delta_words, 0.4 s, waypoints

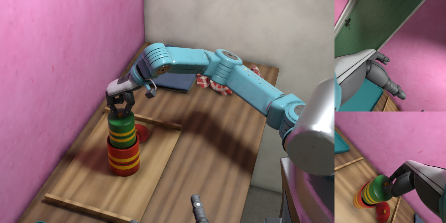R -126 864 988, -3 100 0, -98 -3 18, 3, tips 17 33 124, 16 58 126, 7 45 63. L 7 625 454, -47 5 88, 88 -3 47, 96, tips 15 12 123, 21 -106 124, 4 -106 125. Base. Camera 1906, 1 66 75, 100 -1 0

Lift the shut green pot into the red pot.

R right 1 down 45 away 1 tipaway 0 close 3t504528488i505472486m500500500 L right 0 B500500500
